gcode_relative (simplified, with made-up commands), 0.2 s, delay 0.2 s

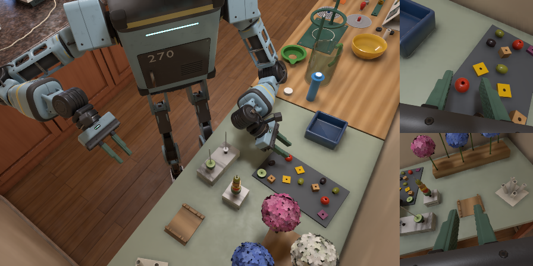R 449 -242 291, 67 47 -58, 57 -82 0, 24. L 463 298 75, 47 64 -61, 80 -60 0, 41. Base. Camera 941 -108 972, -59 11 -80, 28 96 -7

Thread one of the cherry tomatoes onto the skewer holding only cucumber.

T2 G91 G1 X3.0 Y4.9 Z-15.5 A-0.4 B0.0 C0.1 S41.3
